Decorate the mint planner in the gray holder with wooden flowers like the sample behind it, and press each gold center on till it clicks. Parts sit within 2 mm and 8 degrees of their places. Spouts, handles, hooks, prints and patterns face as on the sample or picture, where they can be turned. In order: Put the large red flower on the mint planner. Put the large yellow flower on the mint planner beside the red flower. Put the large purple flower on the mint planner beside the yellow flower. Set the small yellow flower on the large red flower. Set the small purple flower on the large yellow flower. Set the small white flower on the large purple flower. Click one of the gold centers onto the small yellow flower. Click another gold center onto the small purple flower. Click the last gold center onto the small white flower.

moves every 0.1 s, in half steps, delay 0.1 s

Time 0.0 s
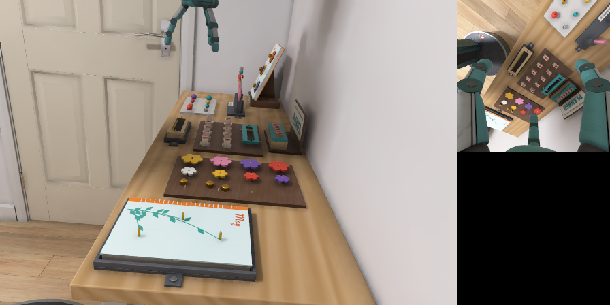C524 R481528503500600500599500512148t500416653i573542653m427542653e456457457

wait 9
R502500498500498500500
R509502493502492498500t500506500i495497500m505497500e508482503
R521504488504484494500t500512500i490494500m510494500e512474501
R541508485509472489500t500511500i490494500m510494500e509492493
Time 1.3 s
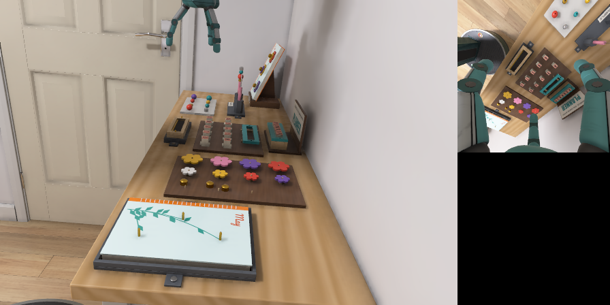C524 R482529502501600501599499517144t500420653i570540653m431540653e457456457

R559514485513462483500t500509500i491495500m509495500e509508487
R566516477512452481500t500506500i491495500m509495500e511514485
R565514469506444480500t500505500i491495500m509495500e511506487
R555510463501440484500t500505500i491495500m509495500e513508489
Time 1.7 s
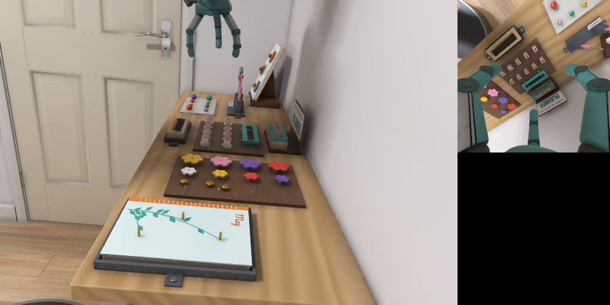C524 R495532498511599511588485546117t500432653i557533653m443533653e459456454

R548508456497440490500t500507500i491495500m509495500e513506489
R542508449491440493500t500508500i491495500m509495500e509508487
R537508443486440497500t500508500i490494500m510494500e511506489
R531506436484440503500t500508500i490494499m510494499e511508487
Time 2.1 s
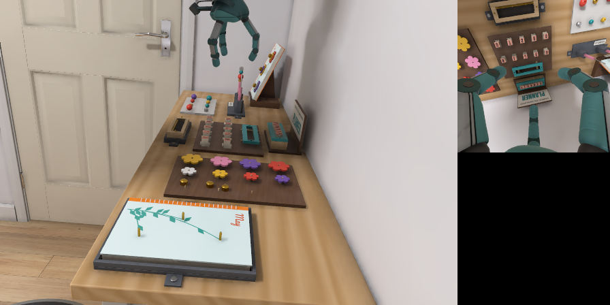C524 R506533488512598513557482580094t500440653i546527653m454527653e462457451

R526504432481442508500t500508500i490494494m510494494e509508483
R524504428481442512500t500508500i489494489m511494489e510510481
R526506428481442512500t500509499i490494485m510494485e510522479
R539512439487442507500t500512493i496498494m504498494e508528479
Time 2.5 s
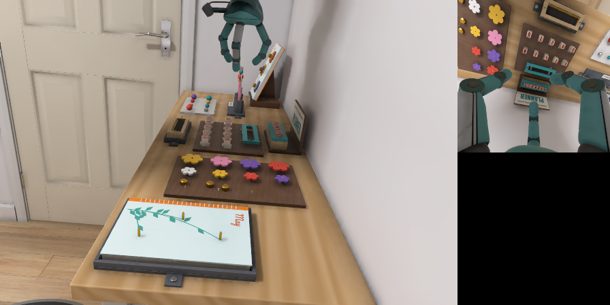C524 R512535473502600503517496598066t500450653i532519645m468519645e465459448

R554518450496440502500t500512489i498499495m502499495e510532475
R562520457500438500500t500511486e507544468
R562520455500438498500t500508495i496498497m504498497e503562464
R554518450500440498500t500507502i489494494m511494494e492580455
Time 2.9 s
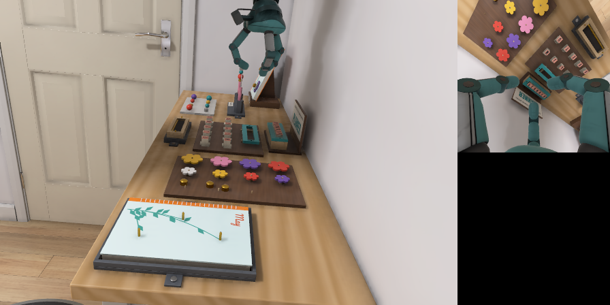C524 R523538461499600500472500596050t500466640i528516637m472516637e467466442

R543514445500440498500t500498502i500500499m500500499
R537512439500440500500t500499495
R535512437500440498500t500498495
R531512440502444498500t500500497
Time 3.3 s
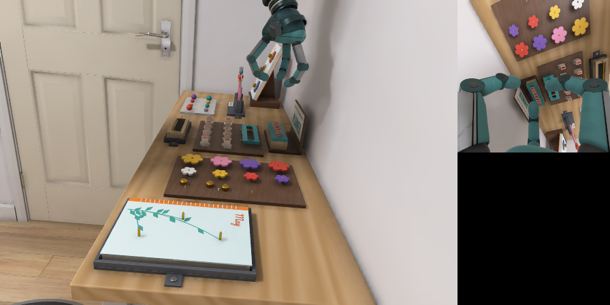C524 R533541449499600499433500574046t500467639i526515636m474515636e465482431

R526512448500450500500t500500499
R521508460500462500500
R512504473500474498500
R505502486500486498500
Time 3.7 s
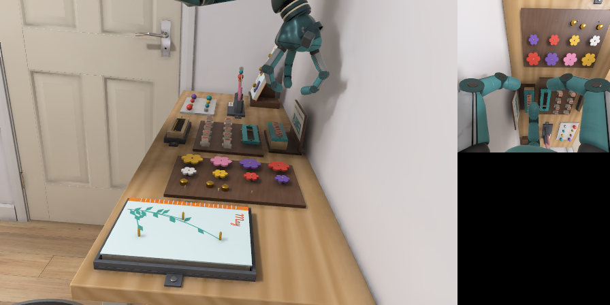C524 R539543438500600500412500548048t500467637i528516636m472516636e463491421

hold
hold
hold
hold
R500504500
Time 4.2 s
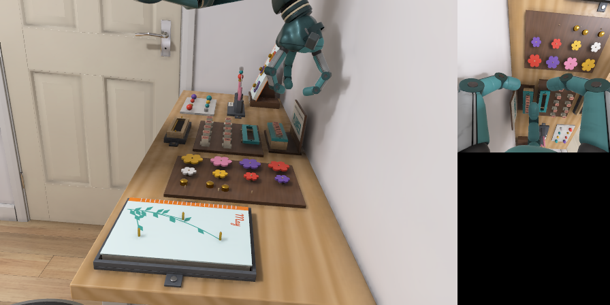C524 R539543438501600500410501544048t500467637i528516636m472516636e463493420

R500514500e502512500
R500528500e502530500
R500542500e500542500
R500552500e500542500
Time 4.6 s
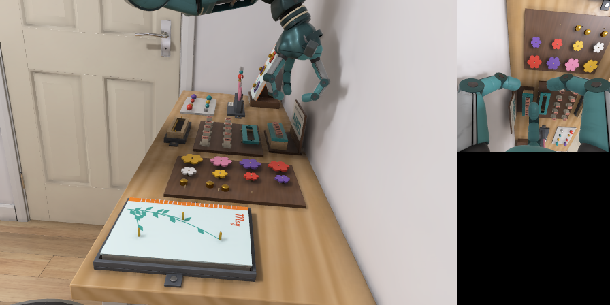C524 R539548437500600500410500544048t500467637i528516636m472516636e463496420

R500548500e500540500
R500542500e500538500
R500536500e502538500
R500536500e502538500
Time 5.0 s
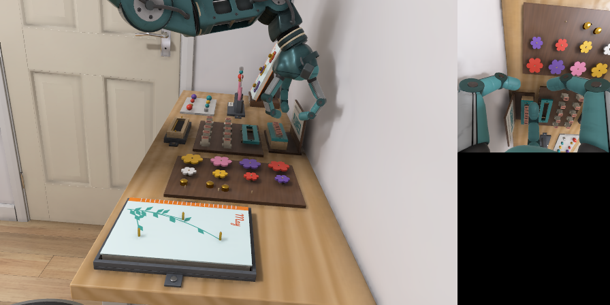C524 R539559437500600500410500544048t500467637i528516636m472516636e462505420

R500538500e500540500
R500540500e500540500
R500534500e500540500
R500520500e502534500
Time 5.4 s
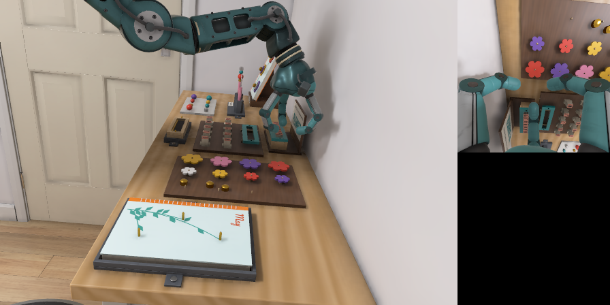C524 R539567437500600500410500544048t500467637i528516636m472516636e463513420

R500506500
hold
hold
hold
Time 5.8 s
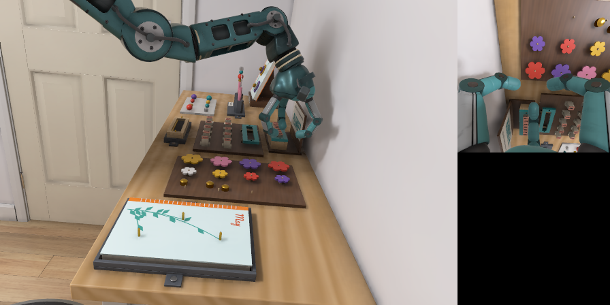C524 R539568438501600500410501544048t500467637i528516636m472516636e463518420

hold
R498510498
R496526498500500502500
R496562498
R498588498
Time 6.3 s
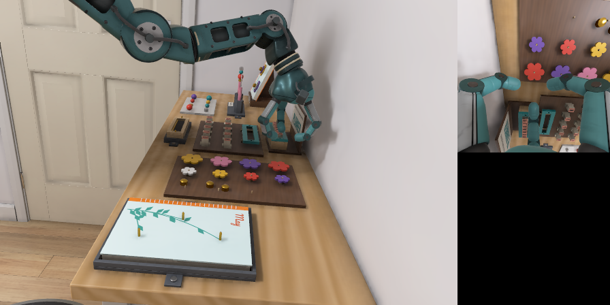C524 R539571437500600500410500544048t500467637i528516636m472516636e462518419

R498574498
R500542500
R500524500
R498518500
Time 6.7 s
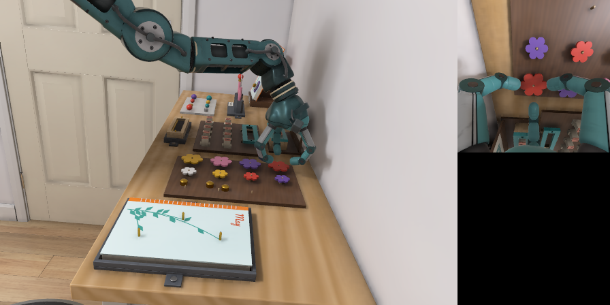C524 R539586437499600500410500544048t500467637i528516636m472516636e463517420

R500514500
R500512500
hold
hold
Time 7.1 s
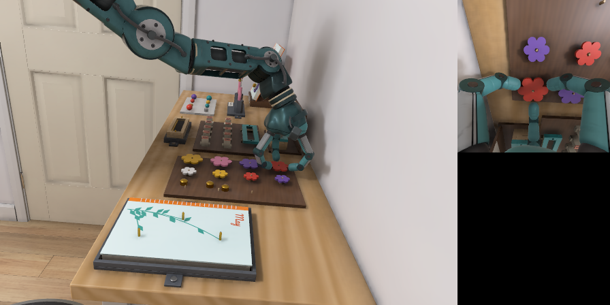C524 R538589437500600500410500544048t500467637i528516636m472516636e463517420

hold
R500500500
hold
hold
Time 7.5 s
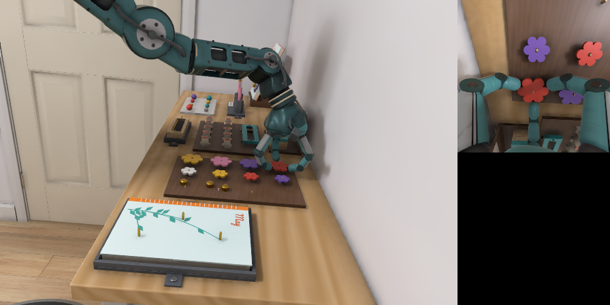C524 R538589437500600500410500544048t500467637i528516636m472516636e464516420

Rt500503499i498499500m502499500
Rt500505499i496498500m504498500
hold
Rt500504500i496498500m504498500
Rt500505500i496498500m504498500
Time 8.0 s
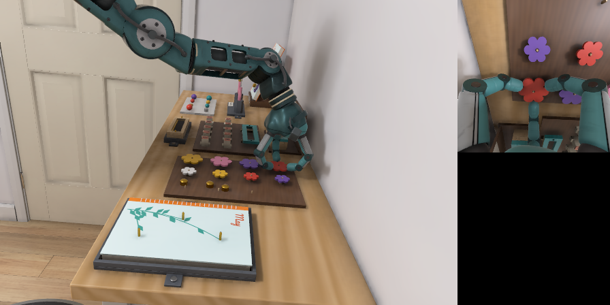C524 R538589437500600500410500544040t500472636i524514636m475514636e464516420

Rt500501500i499500500m501500500
Rt500502498i496498498m504498498
Rt500504497i494496496m506496496
R500500500t500505497i493496496m507496496
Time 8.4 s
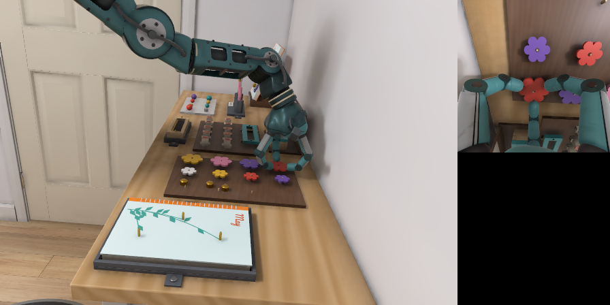C524 R538589437500600500410500544039t500472637i524514637m476514637e464516420

R500496500
R500490500
R500480500
R498474498
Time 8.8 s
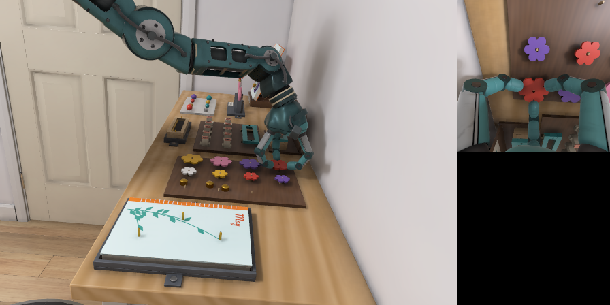C524 R538588437500600500410500544039t500472636i524514637m476514637e463517420

R493476485500504500500
R485480469500508500500
R476480448500512500500
R470478429500516502500
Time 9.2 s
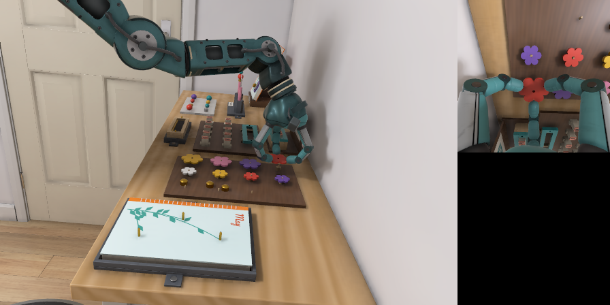C524 R536583432500600500412500548039t500472636i524514637m476514637e460521417

R465482419500520502500
R461488412500522500500
R459494410500522500500
R461498412500522502500
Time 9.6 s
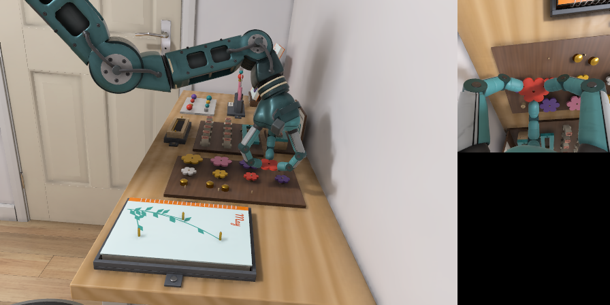C524 R529579417500600500419500559039t500472636i524514637m476514637e452531409

R461500412500522502500
R461500412498522500500
R461500412498520500500
R459502410500520502500
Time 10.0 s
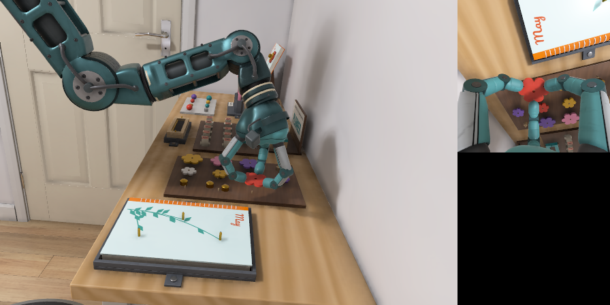C524 R520579395500600500432500573039t500472636i524514637m476514637e445537400

R459502410500522502500
R461504414500522500500
R466504423498520500500
R473504438498516500500
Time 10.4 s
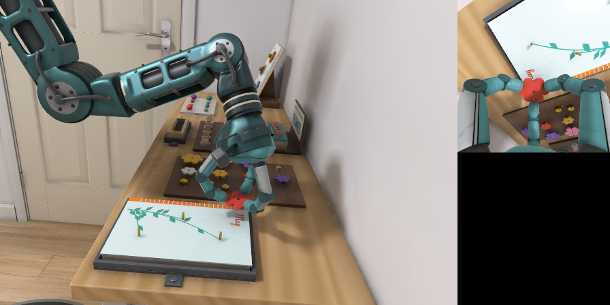C524 R512579378500600501443499582039t500472636i524514637m476514637e439541393

R480504456498510500500
R488504473500506502500
R493502485500504502500
hold
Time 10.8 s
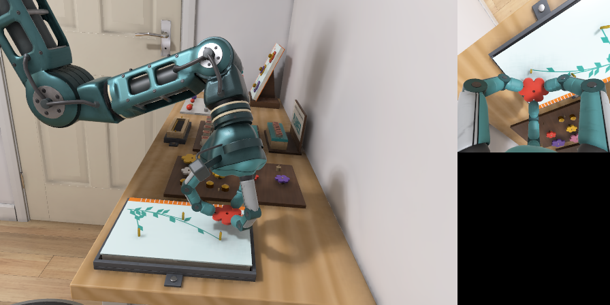C524 R507580367499600501450499587039t500472636i524514637m476514637e436542390

hold
R500500500
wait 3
R493504483
R488508471
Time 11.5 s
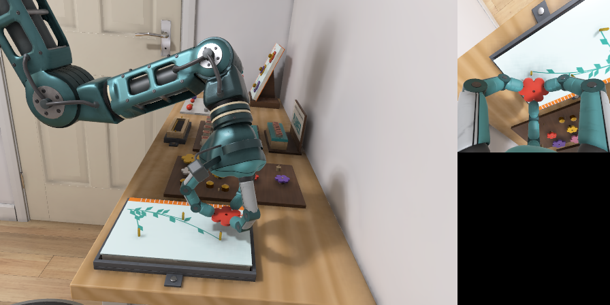C524 R507580367499600500451499587039t500472636i524514637m476514637e436542389

R490512473500500498500
R493512483
R497512494
R500514500
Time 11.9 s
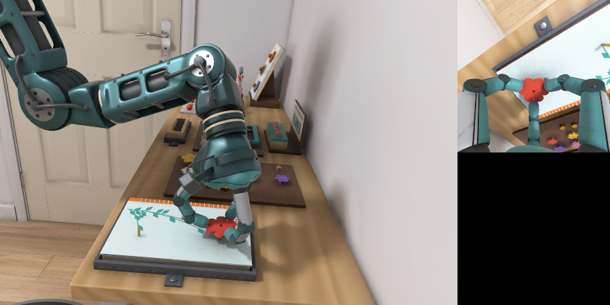C524 R505583361500600501451500587039t500472636i524514637m476514637e434543388

R500516500
R500514500
R500514500
R500512500
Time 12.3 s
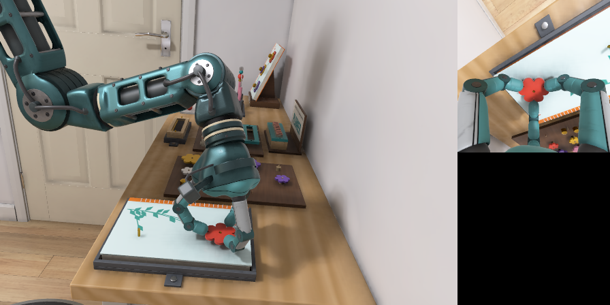C524 R505586361500600500451500587039t500472636i524514637m476514637e433543388

R500508500
hold
hold
hold
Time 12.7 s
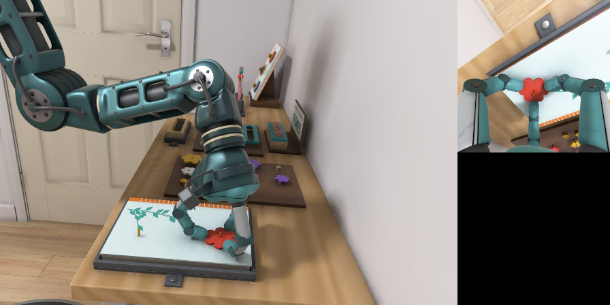C524 R505588361500600500451500587039t500472636i524514637m476514637e433543388

Rt500503499i496498498m504498498
R500500500t500500499i499500500m501500500
Rt500499500i501501500m499501500
Rt500498500i502501500m498501500
R500496500t500497500i503502500m497502500
R500488500t500497500i503502500m497502500
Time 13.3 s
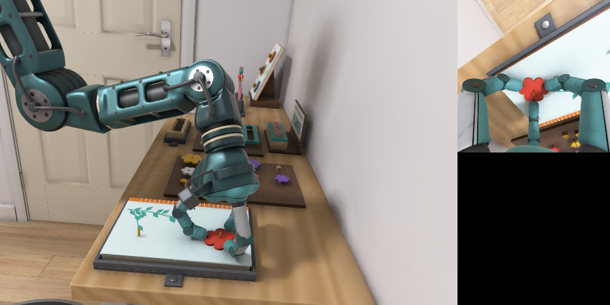C524 R505588361500600500451500587042t500471636i525515637m475515637e433543388

R500476500
R500468502
R495474516500496500500
R491482535500494500500
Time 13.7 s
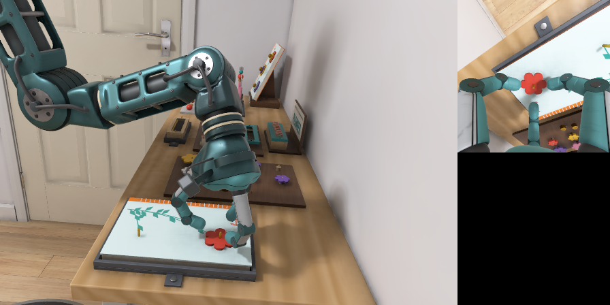C524 R505582362500600500450500587047t500468636i528516637m472516637e433543388

R485486557500490500500
R482486575500488502500
R478490588500486502500
R478496596500484500500
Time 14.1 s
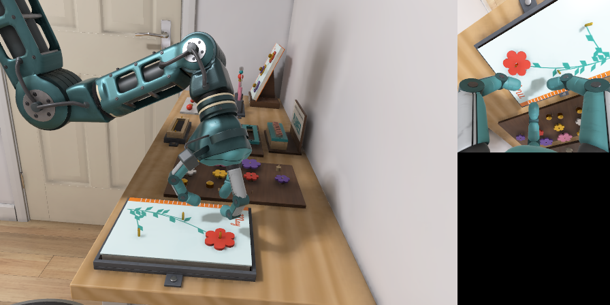C524 R502579373500600500445500583048t500468636i528516637m472516637e430544392

R478500596500484500500
R476500596502484500500
R476500596502484500500
R476502596502484500500
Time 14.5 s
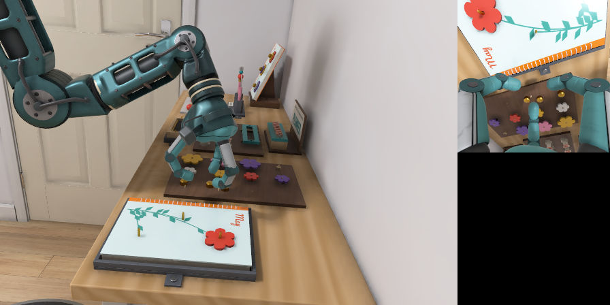C524 R497579394500600499435501576048t500468636i528516637m472516637e425546398

R478500596502484500500
R476500596500484502500
R476504596500484502500
R478508594502484500500
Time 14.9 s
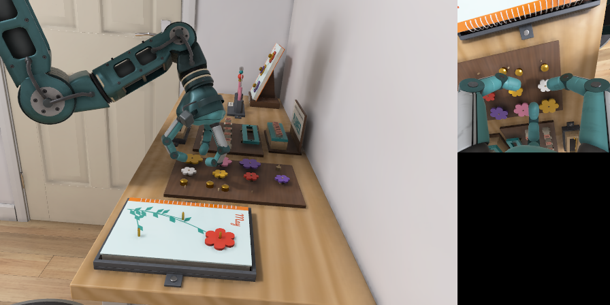C524 R491579418500600499425501566048t500468636i528516637m472516637e422546403

R481512585502486500500
R482516569502488500500
R488516547502492500500
R494510528502496500500
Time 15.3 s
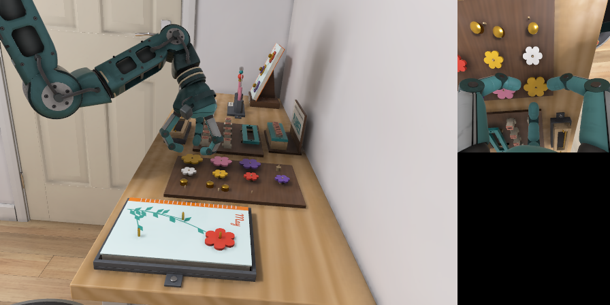C524 R486582435500600500419500559048t500468636i528516637m472516637e422546408

hold
R500500502
hold
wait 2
R500510500
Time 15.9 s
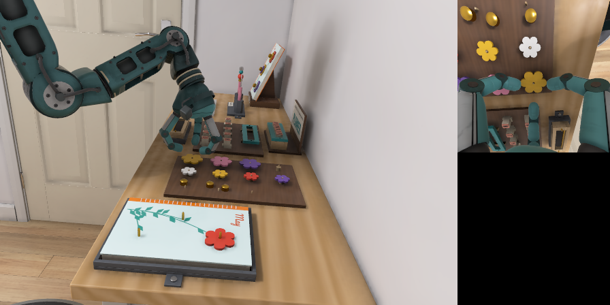C524 R486583438500600500418500558048t500468636i528516637m472516637e422545409

R500520500
R500522498
R500522500
R500518500
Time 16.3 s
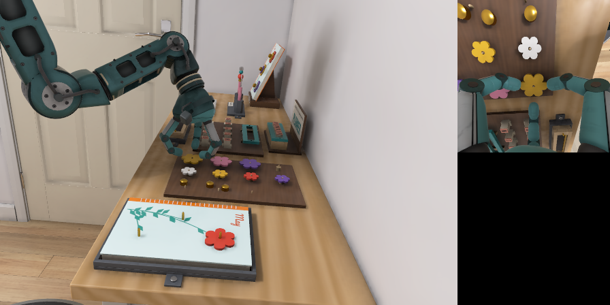C524 R486586437500600500418500558048t500468636i528516637m472516637e421546409

R500514500
hold
hold
hold
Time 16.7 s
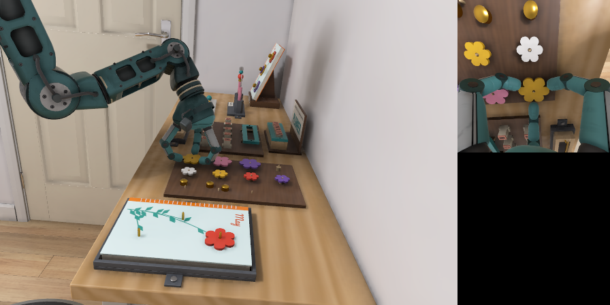C524 R486589437500600500418500558048t500468636i528516637m472516637e421546408

Rt500504500i496498500m504498500
hold
Ri495497500m505497500
Rt500505500i495497500m505497500
Rt500502500i498499500m505497500
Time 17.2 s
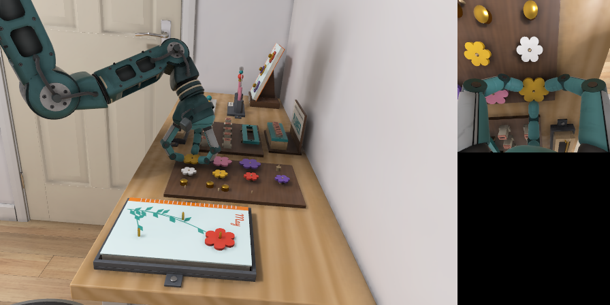C524 R486589437500600500418500558040t500472636i524514637m476514637e421546408

Rt500502499i497498498m503498498
Rt500504497i494497496m506497496
Rt500506496i492495494m508495494
R500498500i492495495
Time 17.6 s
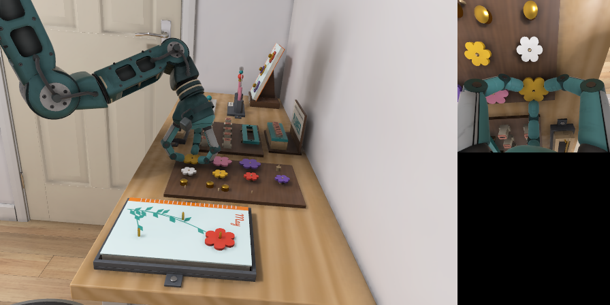C524 R486589437500600500418500558039t500472637i524514637m476514637e421546408

R500494500
R500486500
R500476500
R501474490
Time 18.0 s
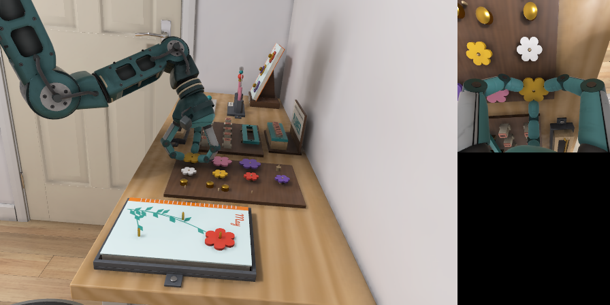C524 R486588437500600500418500558039t500472637i524514637m476514637e421546409

R500478474500504502500
R502480452500510502500
R502476428498516500500
R503478412498520500500
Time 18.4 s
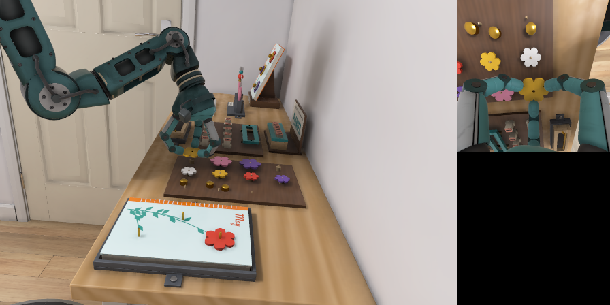C524 R486582432500600500421499561039t500472637i524514637m476514637e421546407

R504484402500522500500
R504492400500522500500
R502498400498520500500
R503502398498522500500
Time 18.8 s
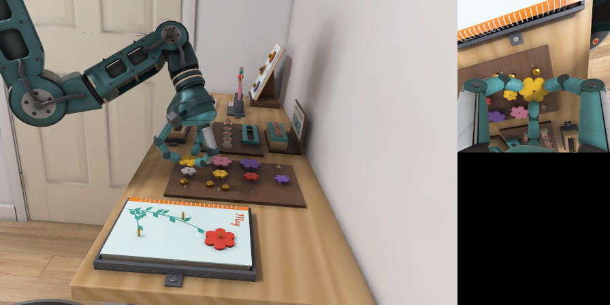C524 R487579411500600501431499573039t500472637i524514637m476514637e419547401

R505502398498522500500
R504502406498520500500
R503504418498518500500
R501506436498514500500
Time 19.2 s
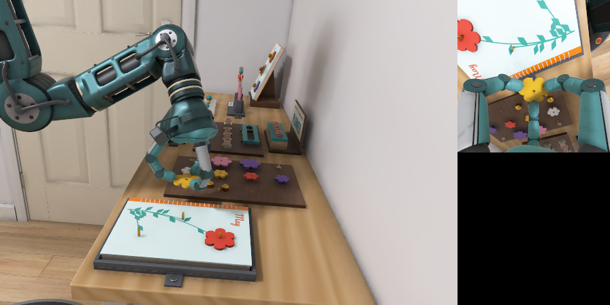C524 R488579390500600500444499583039t500472637i524514637m476514637e418548396

R502504458500510500500
R502502478
R501500490498502500500
hold
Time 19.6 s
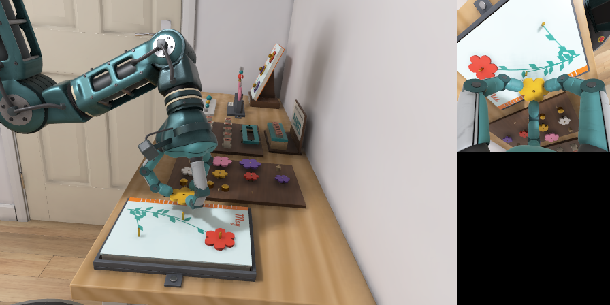C524 R488580379500600501450499587039t500472637i524514637m476514637e419548394

hold
hold
hold
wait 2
R501504484
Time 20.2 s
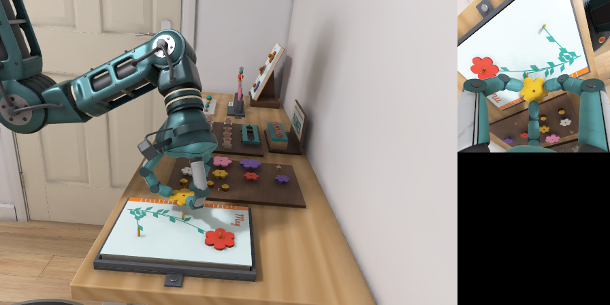C524 R488580379500600500451500587039t500472637i524514637m476514637e419548394

R503508470
R502512472
R501512484
R499512494
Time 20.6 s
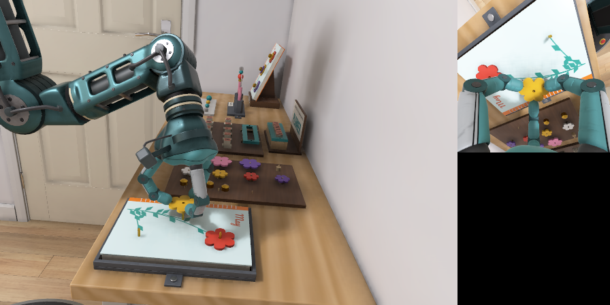C524 R489582374500600500451500587039t500472637i524514637m476514637e419548393

R498512498
R500514500
R500516500
R500516500
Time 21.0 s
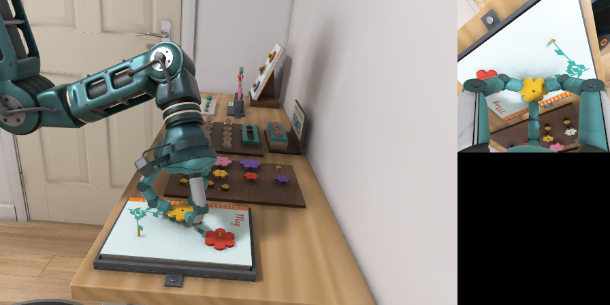C524 R489584373500600500451500587039t500472636i524514637m476514637e418548393

R500512500
R500506500
hold
hold
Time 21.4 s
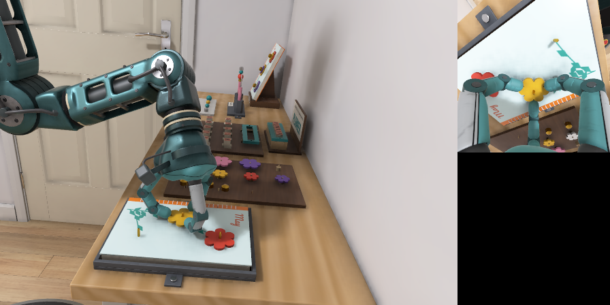C524 R488587373500600500450500587039t500472637i524514637m476514637e417548393

R500500500t500504498i494496497m506496496
R500502500t500501499i498499499m502499499
Rt500499500i501500500m499500500
Rt500498500i501501500m499501500
R500494500t500497500i502501500m498501500
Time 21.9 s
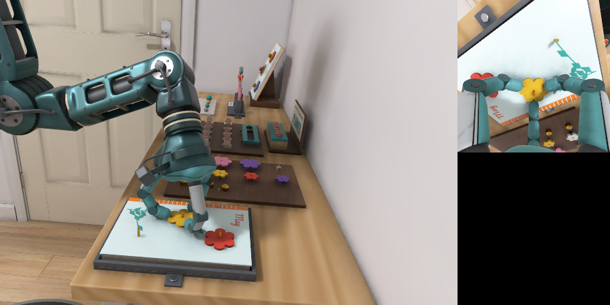C524 R488587373500600500451500587040t500471636i524514637m476514637e417548393

R500486500t500496500i504502500m496502500
R500476500
R502470502t500499500
R509474517500496500500
